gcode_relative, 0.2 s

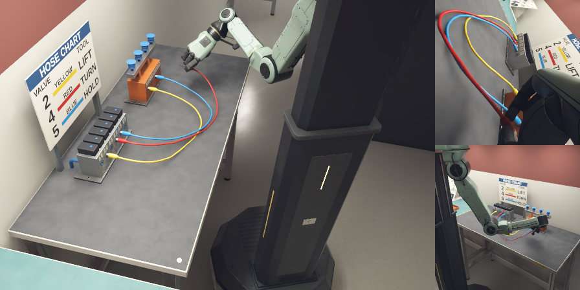R 498 334 84, 21 49 -85, -78 61 16, 2, tips 22 40 129, 24 68 131, 8 54 75, -13 52 68. Base. Camera -889 510 976, 71 -16 -69, -18 -98 5

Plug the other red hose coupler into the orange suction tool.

G91 G1 X-1.0 Y21.2 Z-2.7 A0.8 B0.9 C8.9 S0.5
